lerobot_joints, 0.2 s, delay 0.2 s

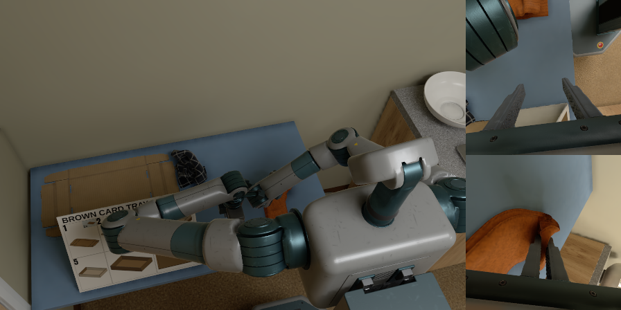R joints 60 -6 -122 76 -141 104 63, 548 -35 29, 49 -60 -63, 40 -49 77, 10. L joints 44 51 -78 135 53 -92 -9, 367 223 128, 0 0 -100, -100 0 0, 74. Torso joints 891. Base. Camera -306 437 1550, 55 -17 -82, -24 -97 4
{"right_j1.pos": 60.2, "right_j2.pos": -6.4, "right_j3.pos": -121.6, "right_j4.pos": 75.6, "right_j5.pos": -140.6, "right_j6.pos": 103.7, "right_j7.pos": 62.8, "right_grip.pos": 8, "left_j1.pos": 44.3, "left_j2.pos": 50.5, "left_j3.pos": -78.5, "left_j4.pos": 134.6, "left_j5.pos": 52.7, "left_j6.pos": -91.8, "left_j7.pos": -9.4, "left_grip.pos": 58, "t1.pos": 890.6, "forward.pos": 0.0, "left.pos": 0.0, "turn_left.pos": 0.0}

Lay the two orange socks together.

{"right_j1.pos": 58.6, "right_j2.pos": -9.4, "right_j3.pos": -124.6, "right_j4.pos": 71.6, "right_j5.pos": -142.3, "right_j6.pos": 106.2, "right_j7.pos": 63.0, "right_grip.pos": 6, "left_j1.pos": 44.3, "left_j2.pos": 50.5, "left_j3.pos": -78.5, "left_j4.pos": 134.5, "left_j5.pos": 52.7, "left_j6.pos": -91.8, "left_j7.pos": -9.4, "left_grip.pos": 58, "t1.pos": 890.6, "forward.pos": 0.0, "left.pos": 0.0, "turn_left.pos": 0.0}
